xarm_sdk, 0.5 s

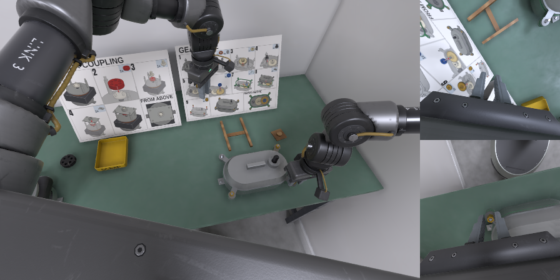R 395 -216 75, 0 0 -100, -38 92 0, 22. L 627 132 182, 0 0 -100, -93 37 0, 20. Base. Head 11 57. Camera 119 13 677, 53 10 -84, 19 -98 0
right.set_servo_cartesian([395.4, -215.9, 75.4, -179.8, 0.1, -157.4])
right.set_gripper_position(173)
left.set_servo_cartesian([626.9, 131.8, 182.4, 179.9, -0.1, -111.5])
left.set_gripper_position(152)
base.move(0.0, 0.0, 0.0)
head.move(10.9, 57.2)

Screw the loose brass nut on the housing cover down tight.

right.set_servo_cartesian([395.1, -216.2, 75.1, -179.8, 0.1, -134.9])
right.set_gripper_position(149)
left.set_servo_cartesian([626.7, 131.5, 182.4, 179.9, -0.1, -111.5])
